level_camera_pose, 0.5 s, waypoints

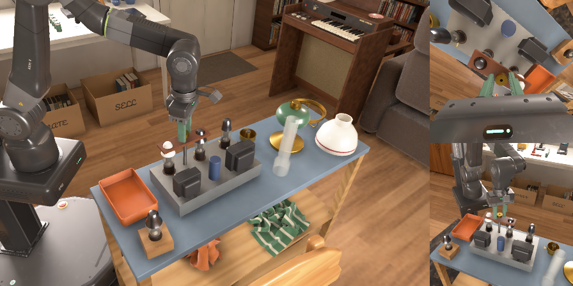R -58 573 731, 0 100 0, -26 0 -97, 32. Camera 747, 3 64 77, 100 -5 0
R485643433500600500474500403032

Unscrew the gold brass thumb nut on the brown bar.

R485643433500600500435500424036
